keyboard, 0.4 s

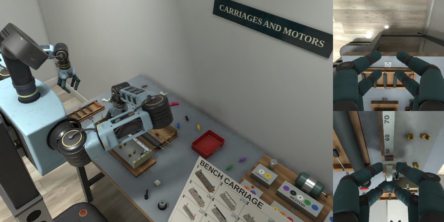R -217 937 988, -22 95 21, -71 -1 -70, 16, tips 19 -14 130, 19 17 130, -19 5 130, -19 -5 130. L -494 929 1224, 0 100 0, 70 0 71, 23, tips 19 20 131, 19 -19 131, -19 -20 131, -19 19 131. Base. Camera 1039, 2 66 75, 100 -3 0

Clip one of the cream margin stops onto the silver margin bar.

R> f7 w1 x16
